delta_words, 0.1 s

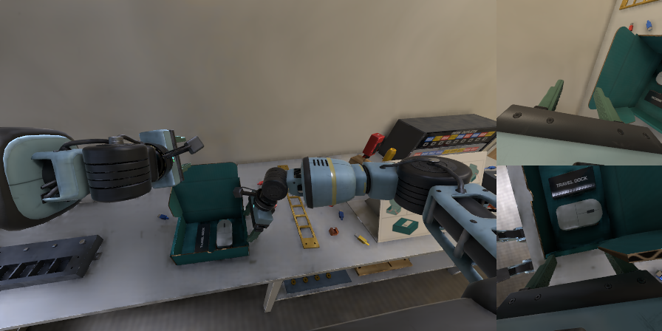R 1 523 311, -36 93 -5, -13 0 99, 90. L -171 251 355, 3 48 88, 14 87 -48, 58. Base. Camera 1387, 0 64 77, 100 0 0

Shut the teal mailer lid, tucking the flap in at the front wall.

R right 2 down 13 near 2 tipright 1 open 1 L right 21 down 9 away 30 tipaway 7 ccw 3 tipleft 4 B500500500
